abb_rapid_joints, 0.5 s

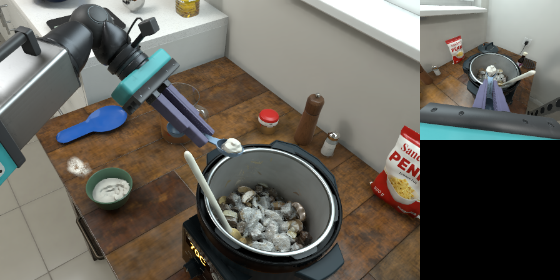R joints 58 96 126 -56 -97 -93, 191 -649 306, -73 -38 -57, -46 89 0, 15. Torso joints 626. Camera -176 -356 767, 54 -46 -71, -60 -80 6
MoveAbsJ [58.4,96.5,126.4,-55.6,-97.1,-93.0], vmax, fine, tool0;
g_MoveTo 14.8;
Set_torso [625.8];

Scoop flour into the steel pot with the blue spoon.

MoveAbsJ [64.7,95.2,158.3,-56.1,-94.7,-73.3], vmax, fine, tool0;
g_MoveTo 0.0;
